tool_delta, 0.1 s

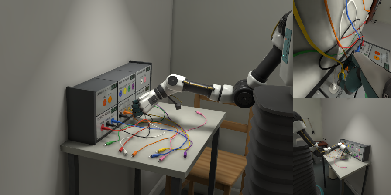R -48 574 1605, -75 47 47, -39 27 -88, 1, tips 17 34 106, 19 57 108, 7 45 63, -11 43 56, -22 42 51. Base. Camera 621, 1 30 95, 100 -2 0

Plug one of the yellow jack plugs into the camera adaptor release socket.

R498499501501500500499t501510495i502490494m500500500r500500500l501499500 B500500500
